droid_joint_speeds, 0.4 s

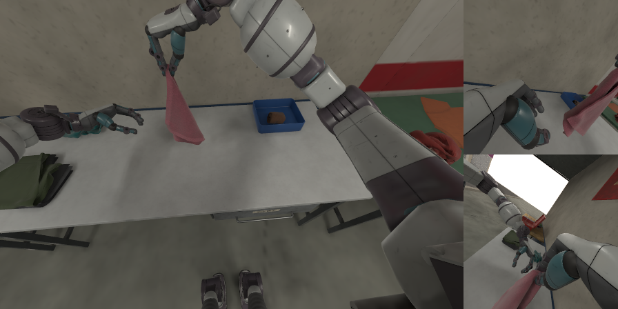R joints 86 22 -50 100 87 -71 -13, 663 139 1252, 5 29 -96, 15 95 29, 0, tips 20 49 154, 31 63 155, 7 63 154. L joints 87 76 -90 95 156 -36 -18, 663 342 1036, -15 -83 -53, -98 18 0, 39, tips 22 -29 153, 30 -88 154, 6 -88 154. Torso joints 522. Base. Head -6 54. Camera 156 -7 1485, 58 -6 -81, -10 -100 0

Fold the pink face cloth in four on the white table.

[0.00, 0.00, 0.00, 0.00, 0.00, 0.00, 0.00, 1.00, 0.000, 0.000, 0.000, 0.000, 0.000, 0.000, 0.000, 0.000, 0.000, -0.24, -0.39, 0.45, -0.46, -0.03, -0.65, 0.01, 0.71, -0.003, 0.008, 0.002, 0.000, -0.002, 0.001, 0.000, 0.004, 0.000, 0.001, 0.000, 0.000, 0.000, 0.00, 0.00]
